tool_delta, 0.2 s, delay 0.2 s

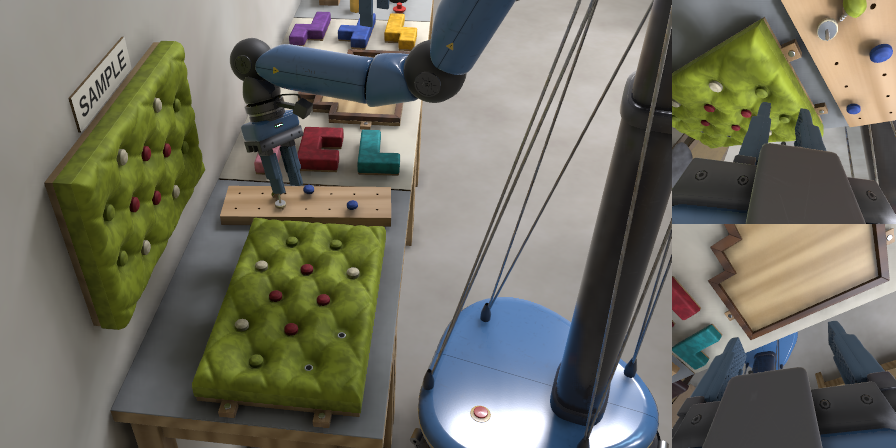R 67 667 1594, 0 100 0, 40 0 92, 94. L -114 765 1072, 21 92 -34, 73 8 68, 30. Base. Camera 886, -2 63 78, 100 3 0

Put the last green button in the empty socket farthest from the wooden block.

R500500500 L560533464505492517500 B500500500
